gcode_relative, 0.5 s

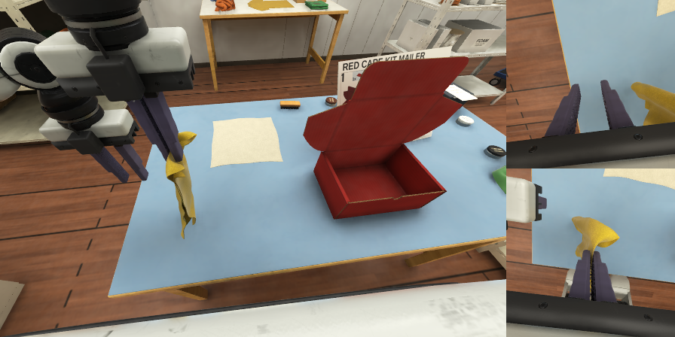R 370 105 262, 0 0 -100, 3 -100 0, 3. L 436 255 127, 0 0 -100, 4 -100 0, 35. Base. Head -6 52. Camera 145 -7 488, 62 -6 -78, -10 -100 0

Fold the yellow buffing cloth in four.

T1 G91 G1 X2.4 Y-44.0 Z-25.6 A0.0 B0.0 C0.0 S1.9
T2 G91 G1 X-2.0 Y-2.2 Z-0.9
